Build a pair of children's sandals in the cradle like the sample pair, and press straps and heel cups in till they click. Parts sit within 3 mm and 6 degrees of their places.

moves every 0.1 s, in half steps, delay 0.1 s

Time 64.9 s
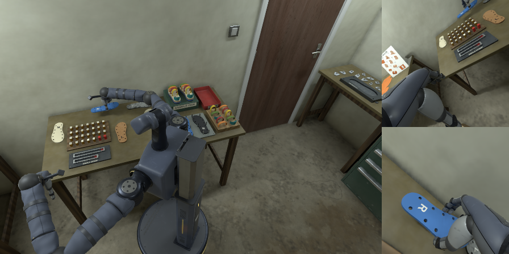C545 R351773577499600501452499588061t515508624i523583626m506586625r490541558l478541553e444724543 L343744389500600500550500414096t515512623i521394624m504394625r487393622l472396602e395720305

R531458486500468500500
R535456484500464500500
R537456483499464499500e560482528
R537458483499462499500e558482524
R537460483500462500500e555486521
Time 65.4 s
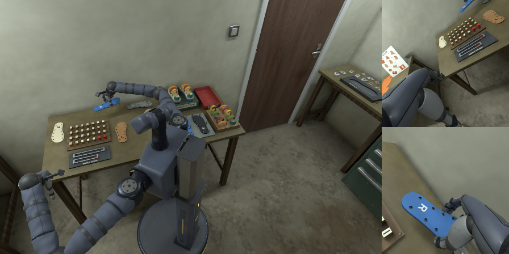C545 R360762573499600501427499568059t515509625i523583626m506586625r490541558l478541552e459720551 L343744389500600500550500414096t515512623i521394624m504394625r487393622l472396602e395720304

R538462481500462500500e552490518
R537462483499462499500
R537462483499462499500i500496500m500495500r499501500
R538464481500462500500
R538462481500462500500
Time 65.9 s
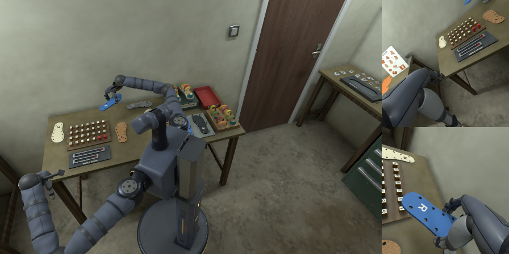C545 R370752568499600501408499539058t515510625i524582626m506585626r490542557l478541552e472718555 L343744389500600500550500414096t515512623i521394624m504394625r487393622l472396602e395720305

R538462484499464499500
R537462483497464500500
R534466483499464501500
R531470486500470500500
R525476489500474500500
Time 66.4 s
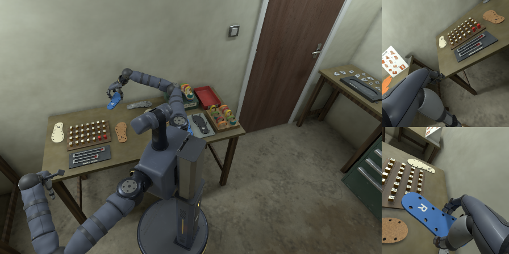C545 R379743564498600500400498508058t515510625i524581626m506584626r490542558l478541552e480718557 L343744389500600500550500414096t515512623i521394624m504394625r487393622l472396602e395720305

R518482490499480499500
R514486494499486499500
hold
hold
Rt499508499i499496499
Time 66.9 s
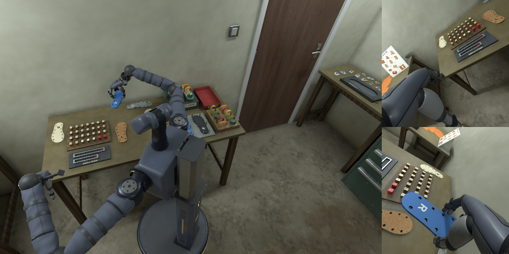C545 R382740562499600500400499497058t515510625i524581626m506584626r490542558l478541552e481717557 L343744389500600500550500414096t515512623i521394624m504394625r487393622l472396602e395720305

hold
hold
B500500494
B500500484
B500500471
